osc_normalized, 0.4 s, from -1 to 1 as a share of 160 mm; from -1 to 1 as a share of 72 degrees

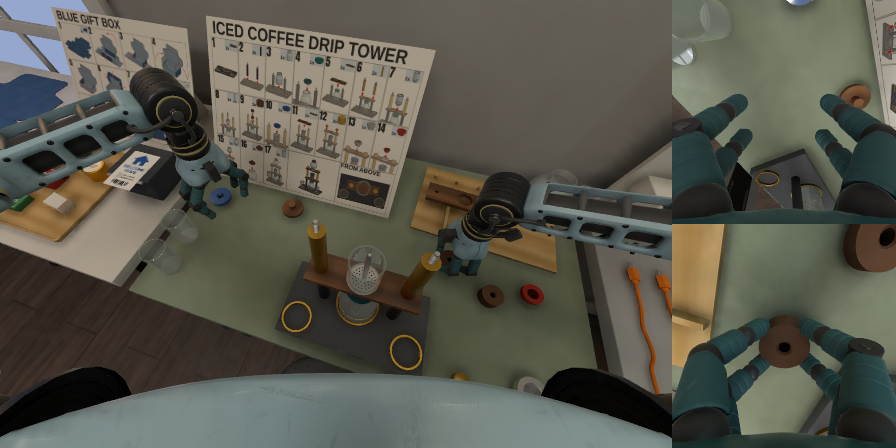R 371 -259 785, 0 0 -100, -100 0 0, 24, tips 19 -20 131, 19 20 130, -19 21 131, -19 -20 130. L 463 239 892, 0 0 -100, 71 -71 0, 62, tips 19 39 131, 19 -39 131, -19 -39 131, -19 39 131. Base. Head 0 58. Camera 122 0 1335, 53 0 -85, 0 -100 0

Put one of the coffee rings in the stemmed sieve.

[-0.026, 0.334, 0.553, 0.001, -0.003, 0.020, 0.87, -0.003, 0.018, -0.015, 0.000, -0.025, -0.011, 0.000, -0.029, -0.017, 0.000, 0.027, -0.011, 0.000, 0.000, 0.000, 0.000, 0.000, 0.000, -0.12, 0.000, 0.000, 0.000, 0.000, 0.000, 0.000, 0.000, 0.000, 0.000, 0.000, 0.000, 0.000, 0.000, 0.000, 0.000, 0.000, 0.000]
